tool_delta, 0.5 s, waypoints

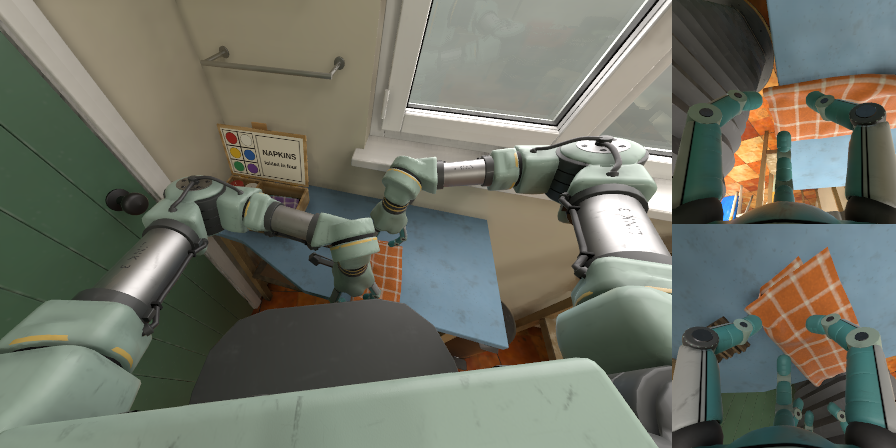R 129 549 371, -7 100 2, 23 3 -97, 53, tips 0 -35 147, 30 17 147, -29 17 147. L 42 550 214, 6 100 1, -14 0 99, 53, tips 0 35 147, 29 -17 147, -30 -17 147. Base. Head -6 52. Camera 624, 0 79 62, 100 0 0

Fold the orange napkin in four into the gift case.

R571643470519465506508t500496500i503502500m496502500 L554529478502463558508t500504500i504498500m496498500 B500500500
